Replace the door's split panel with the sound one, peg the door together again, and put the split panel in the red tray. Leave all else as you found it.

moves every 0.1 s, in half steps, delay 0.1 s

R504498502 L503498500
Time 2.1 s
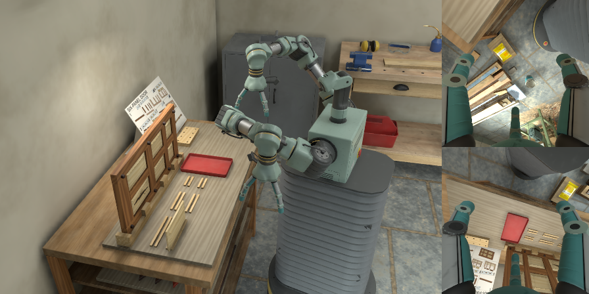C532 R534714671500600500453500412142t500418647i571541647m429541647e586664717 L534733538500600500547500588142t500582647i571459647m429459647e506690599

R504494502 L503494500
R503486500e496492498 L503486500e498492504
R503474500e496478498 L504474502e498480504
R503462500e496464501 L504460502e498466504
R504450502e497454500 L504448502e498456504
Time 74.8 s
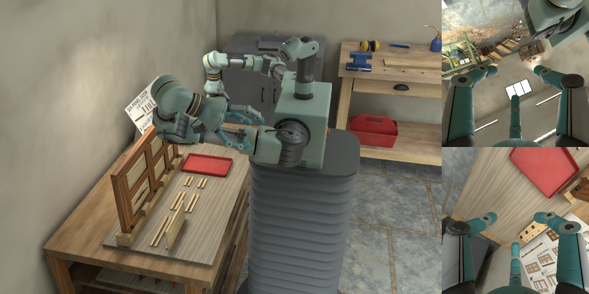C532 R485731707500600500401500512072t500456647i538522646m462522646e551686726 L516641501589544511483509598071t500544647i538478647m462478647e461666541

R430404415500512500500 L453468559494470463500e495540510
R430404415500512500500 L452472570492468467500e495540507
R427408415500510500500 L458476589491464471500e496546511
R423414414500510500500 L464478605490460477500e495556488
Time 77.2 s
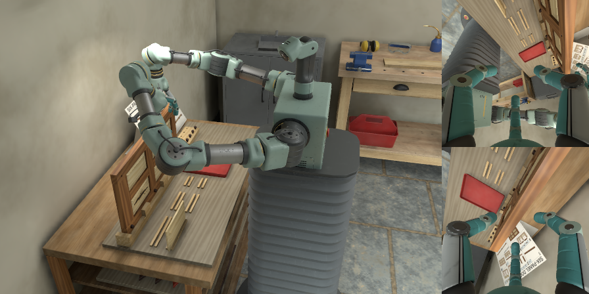C532 R432706656500600501404500526072t500456647i538522646m462522646e497665676 L445681575523591534406512531072t500544647i538478647m462478647e465666507

L394568491460496530500
L396564490460496527500
L400562489461496526500
L406560492464498523500
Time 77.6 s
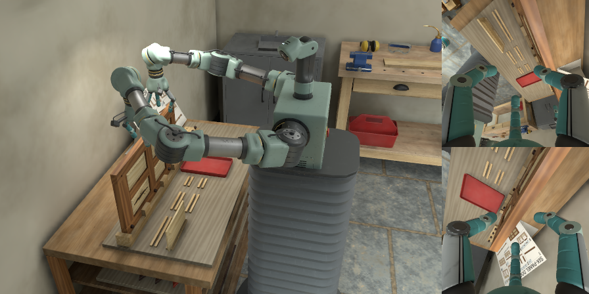C532 R432706656500600501404500526072t500456647i538522646m462522646e497665676 L426693573508599512404505527072t500544647i538478647m462478647e463661515

L422558501473500518500
L440554513
L459546520492500507500
L474536519
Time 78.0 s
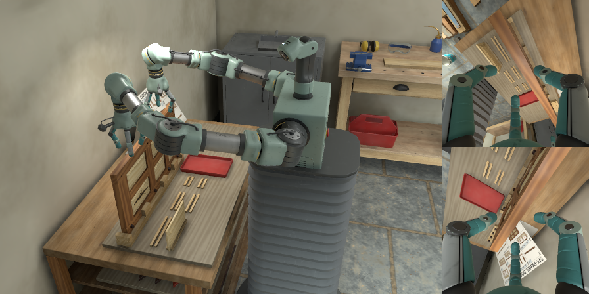C532 R432706656500600501404500526072t500456647i538522646m462522646e497665676 L413703573501600500404501527072t500544647i538478647m462478647e462662525

R504496499
L497506505
L503500500501500502500
hold
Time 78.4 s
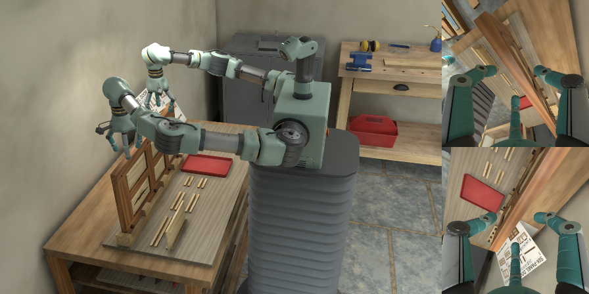C532 R432706656500600501404500526072t500456647i538522646m462522646e497665676 L411706575500600499404500527072t500544647i538478647m462478647e461663527

hold
hold
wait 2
R508498503 L507494502
hold
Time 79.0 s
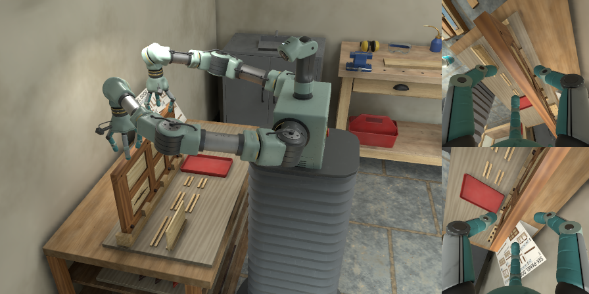C532 R431706656500600501404500526072t500456647i538522646m462522646e497665676 L411706575500600500404500527072t500544647i538478647m462478647e461664527

hold
hold
hold
R504516502498500501500 L503516497
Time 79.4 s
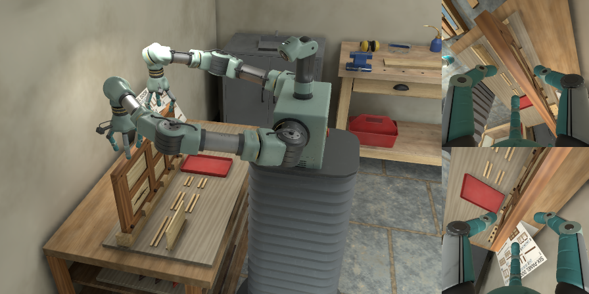C532 R432706656500600501404500526072t500456647i538522646m462522646e498665677 L412705575500600500404500527072t500544647i538478647m462478647e461663527

R504534505 L503536495
R505550503 L500552494
R508550501 L497554497
R516540497 L491544502
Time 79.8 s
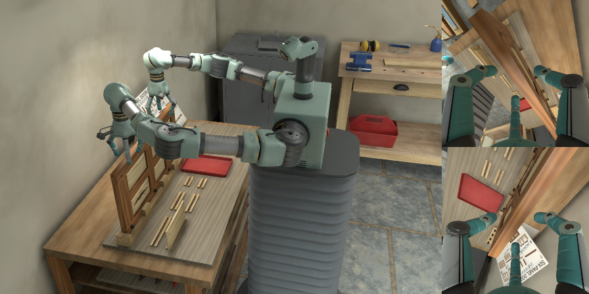C532 R432713657500600500404500526072t500456647i538522646m462522646e498670679 L411713574500600500404500527072t500544647i538478647m462478647e460668525

R521526497 L487530503
R520514496 L490514504
L497504503
hold
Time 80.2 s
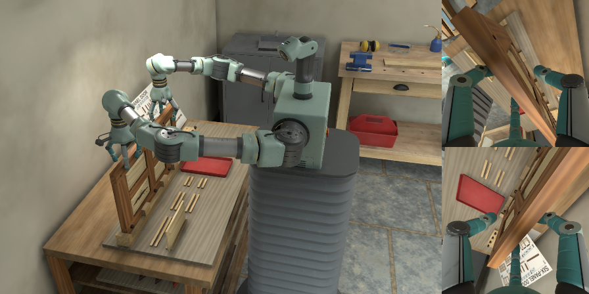C532 R435717656500600500404500526073t500456647i538523646m462522647e499672682 L409717575500600500404500527073t500544647i538478647m462477647e460671527

hold
Ri500498500m500499500
hold
Lm500502500
Ri500497500 Lt500488501
Lt500491503
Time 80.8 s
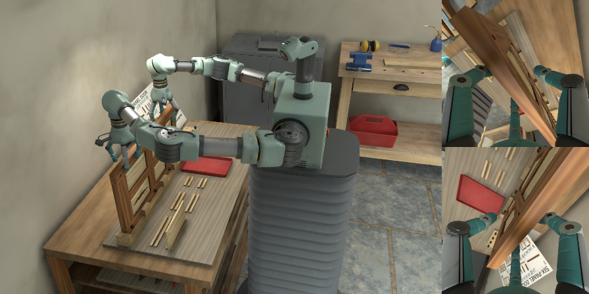C532 R435717656500600500404500526073t500456647i538523646m462522647e499672682 L409717575500600500404500527073t500544647i538477647m462477647e460671527

Lt500486500
Ri499497500m500499500 Lt500484498
Lt500482496
Lt500484496
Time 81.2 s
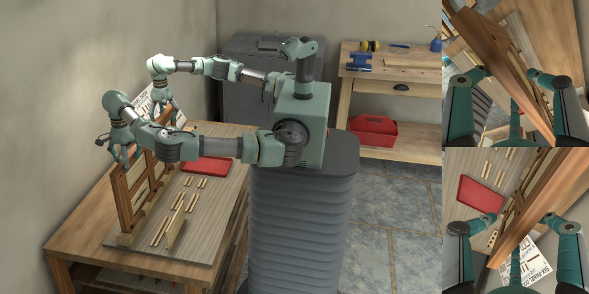C532 R435717656500600500404500526073t500456647i538523647m462522647e499672682 L409717575500600500404500527060t500525647i538477647m462477647e460671527

Lt500485496
Ri500497500 Lt500486496
Lt500486496
Lt500487496
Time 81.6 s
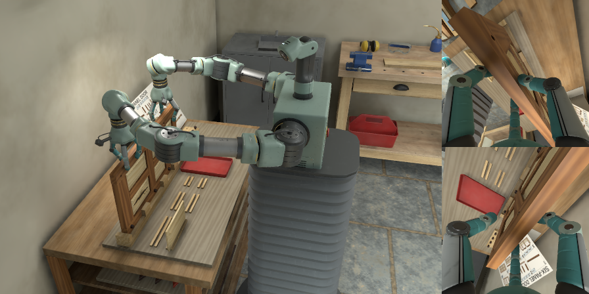C532 R435717656500600500404500526072t500456647i538522647m462522647e499672682 L409717575500600500404500527052t500511644i538475647m462475647e460671527

Lt500487496
Lt500486494
hold
Li499507500m501508500
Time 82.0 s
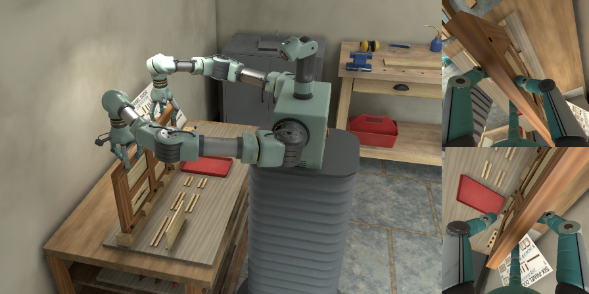C532 R435717656500600500404500526072t500456647i538521647m462522647e499672682 L409717575500600500404500527052t500507645i538472647m462472647e460671527

Rt500510500
Rt500507503
Rt500513500
Rt500514499
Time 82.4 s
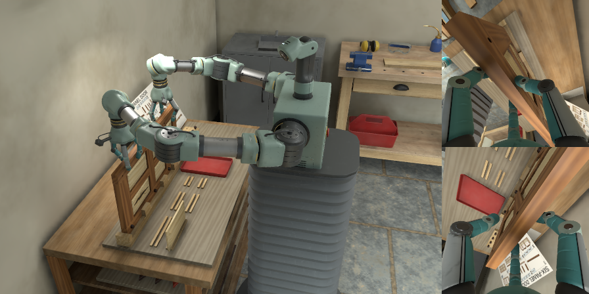C532 R435717656500600500404500526067t500463648i538520647m462522647e499672682 L409717575500600500404500527052t500507645i538472647m461472647e460671527

Rt500517497
Rt500515497
Rt500514497
Rt500514496
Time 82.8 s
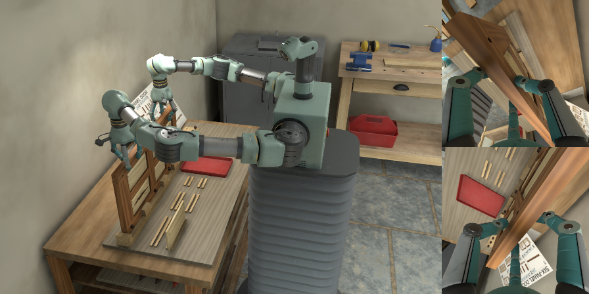C532 R435717656500600500404500526055t500482645i538520647m462522647e499672682 L409717575500600500404500527052t500507645i538472647m461472647e460671527

Rt500512497
Rt500511498
Rt500511498m500499500
Rt500512497
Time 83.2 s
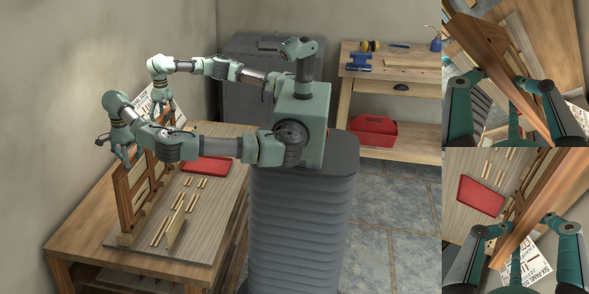C532 R435717656500600500404500526052t500488646i538524647m462524647e499672682 L409717575500600500404500526052t500507645i538471647m461472647e460671527

Rt500513495i499496500
Ri499495500m500496500
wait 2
R503496500 L503496500
R506492500 L503492500
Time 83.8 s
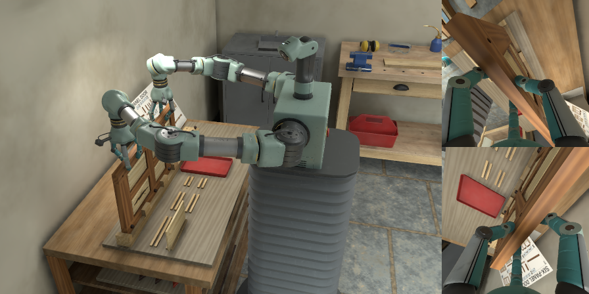C532 R435717656500600500404500526052t500491646i539526647m462527647e499672682 L409717575500600500404500526052t500507645i538471647m461472647e460671527

R506488500 L503488500
R506484500 L503484500
R506480500 L504480502
R506480500 L506480500
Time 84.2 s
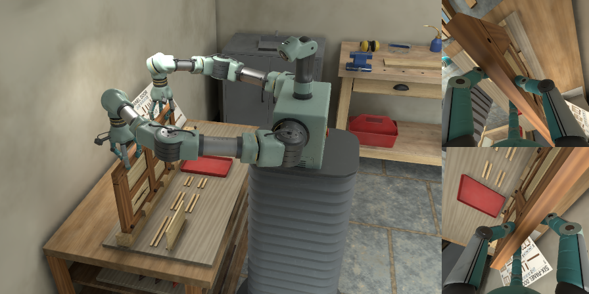C532 R435715656500600500404500526052t500491646i539526647m461527647e499671682 L409715575500600500404500526052t500507645i538471647m461472647e460670527

R504480499 L506480500
R504480499 L504480499
R504480499 L504482499
R504480499 L506482500
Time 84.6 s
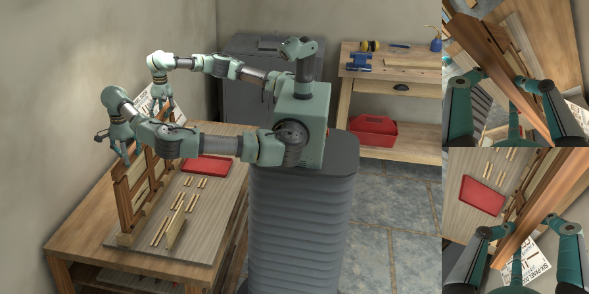C532 R435713656500600500404500526052t500491646i539526647m461527647e499669682 L409712575500600500404500526052t500507645i538471647m461472647e460668528

R504482499 L506482500
R504486499 L506484500
R506490500
hold
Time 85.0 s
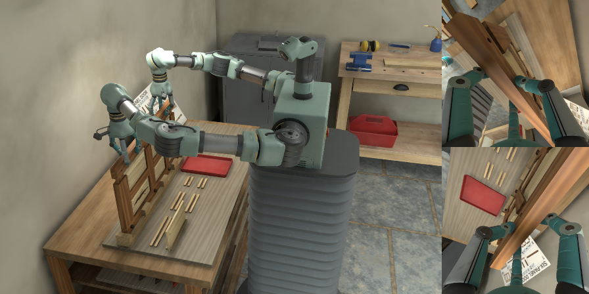C532 R435711656500600500404500526052t500491646i539526647m461527647e499668682 L409710575500600500404500526052t500507645i538471647m461472647e460666528

hold
R503496500
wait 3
R506474500 L504474499
R511454498 L511454498
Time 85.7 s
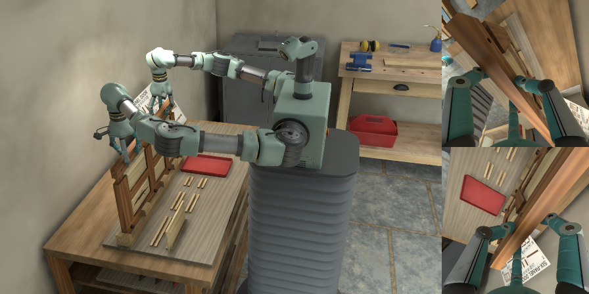C532 R435711656500600500404500526052t500491646i539526647m461527647e500667681 L409710575500600500404500526052t500507645i538471647m461472647e461666528

R541448486 L542450487
R577462473 L578462474
R612484461e538488559 L612484461
R628502455 L628502455
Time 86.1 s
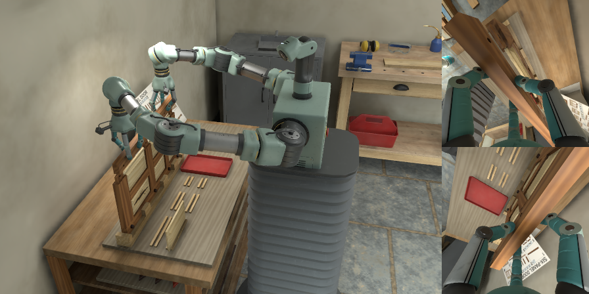C532 R442704654499600500404499526052t500491646i538526647m461527647e504661687 L416704572500600500404500526052t500507645i538471647m461472647e462663518

R632524454 L631524453
R627542454 L625542455e519560412
R617566457 L617564457
R605582459 L605582459
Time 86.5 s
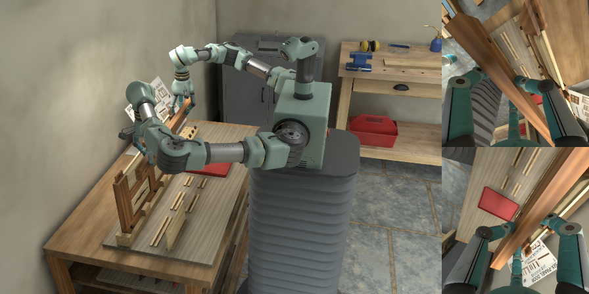C532 R463708646499600501404499526052t500491646i538526647m461527647e511663697 L437708564499600500404499527052t500507645i538471647m461472647e466672501

R599594462e506564522 L596594462
R595598463 L594598461
R592600463 L594600461
R592600463 L593600464
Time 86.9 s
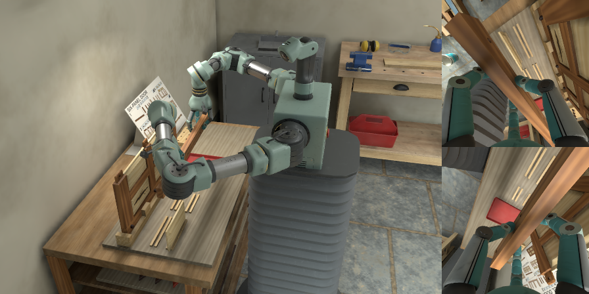C532 R479725639499600500404499526052t500491646i539526647m461527647e512673700 L453724558499600500404499526052t500507645i538471647m461472647e470685491

R592600463 L592600463
R591602464 L591602464
R583608468e494596487 L583606468
R573614471e498608486 L571614473
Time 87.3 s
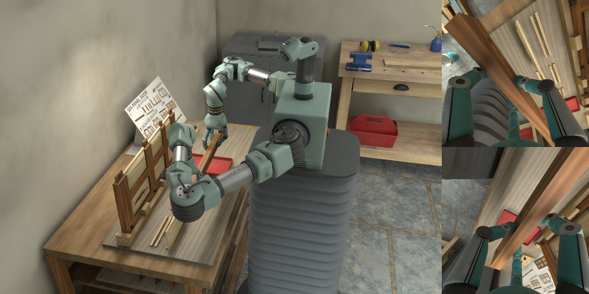C532 R494742632500600500404500526052t500491646i539526647m461527647e511685700 L468742551499600500404499526052t500507645i538471647m461472647e477698482

R557622480e509622487 L557622480
R541626486 L542626487
R528624492 L529622494
R519614497 L520614496
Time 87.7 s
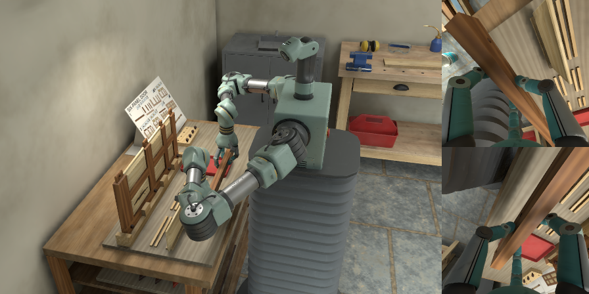C532 R503763629500600500404500526052t500491646i538526647m461527647e513705697 L477764548500600500404500526052t500507645i538471647m461472647e484710478

R514596498 L514596498
R510578499e534574497 L510578499
R508556501 L507556499
R506542500 L506540500
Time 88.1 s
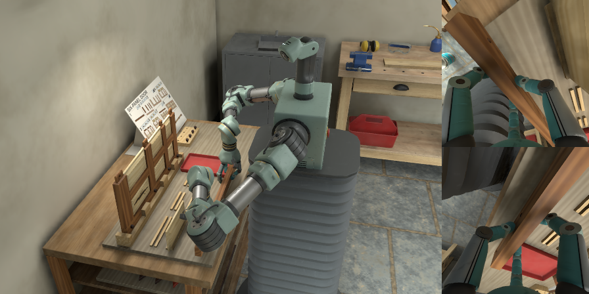C532 R505780628500600500404500526052t500491646i538526647m461527647e519718696 L479780547500600500404500526052t500507645i538471647m461472647e488717478

R503530500 L504530502
R503524500 L503524500
R503514500
L503504500
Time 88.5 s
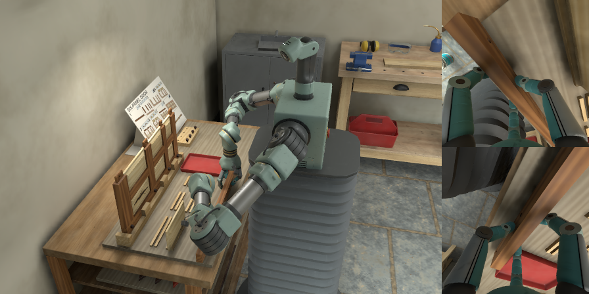C532 R505786628500600500404500526052t500491646i538526647m461527647e521722696 L479786547500600500404500526052t500507645i538471647m461472647e489720478

hold
hold
Lt500507499
hold
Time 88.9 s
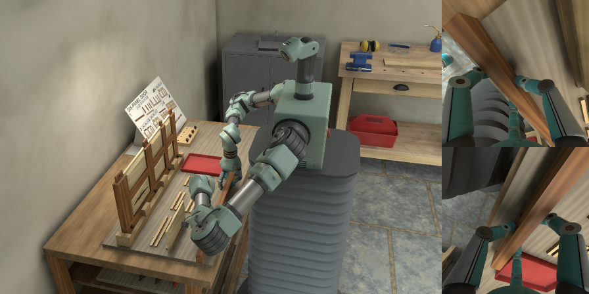C532 R505786628500600500404500526052t500492646i538526647m461527647e521722696 L479786547500600500404500526053t500508645i538472647m461473647e489720478

Lt500507499
Lt500507498
Lt500507498
Lt500508498
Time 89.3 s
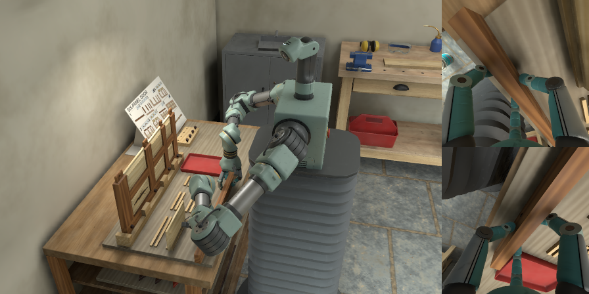C532 R505786628500600500404500526052t500492646i538527647m461527647e521723696 L479786547500600500404500527055t500518643i538478647m462478647e489720478

Lt500514502
hold
hold
hold
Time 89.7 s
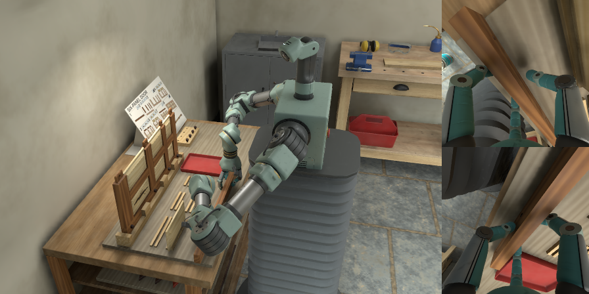C532 R505786628500600500404500527052t500492646i538527647m461527647e521723696 L479786547500600500404500527064t500531645i538478647m462478647e489720478

hold
Rt500496499
Rt500493499
Rt500493499
R503498500t500493498 L501498502t500499501
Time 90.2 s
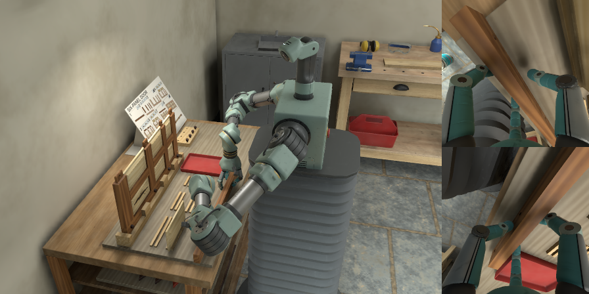C532 R505786628500600500404500527054t500485645i538524647m461523647e521723696 L479786547500600500404500527064t500532645i538478647m462478647e489720478

Rt500493498
Rt500492499
Rt500486502 Lt500499500
hold
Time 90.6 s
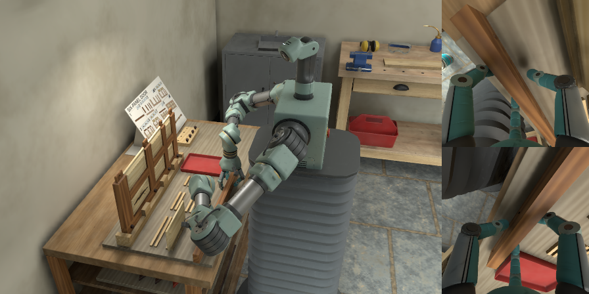C532 R505786628500600500404500527060t500475644i538523647m461522647e521723696 L479786547500600500404500527063t500531646i538479647m462478647e489720478

Rt500493502
hold
hold
R500478500t500488501i500499500m501500500 L506478500t500516501i502498500m498499500
R498454504 L507454499t500519501i505496500m494496500
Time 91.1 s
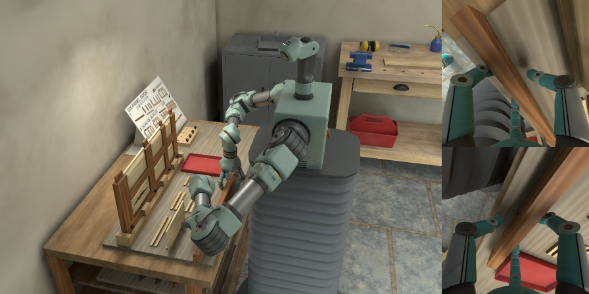C532 R505786628500600500404500527066t500466646i538523647m461522647e521722696 L479786547500600500404500527065t500533646i538479647m462478647e489720478

R501426523t500490500i500499499 L504420502500498500500m493496500
R510410545 L497398505m495497500
R519408574 L486378515i502499500m499499500
R527418598e566430588 L476370521t500501500
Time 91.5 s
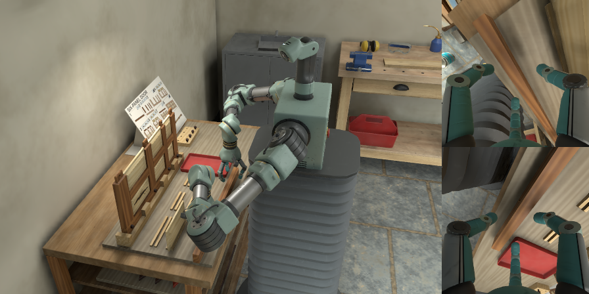C532 R506773634500600500404500526072t500456647i538522646m462522647e520710702 L478771547500600500403500526084t500549647i543475647m456474647e485712478

R534440619 L461370531
R536460630 L449376539
R536472636 L436384545
R534476637 L428392552
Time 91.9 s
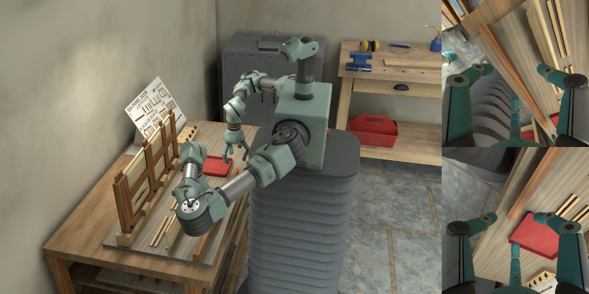C532 R511764655500600500404500526072t500456647i538522646m462522647e540702719 L470750553500600500403500526084t500550647i543475647m456474647e476701484

R534478634 L422398554
R533480630 L419400557
R531482616 L418400555
R528484600 L418400555
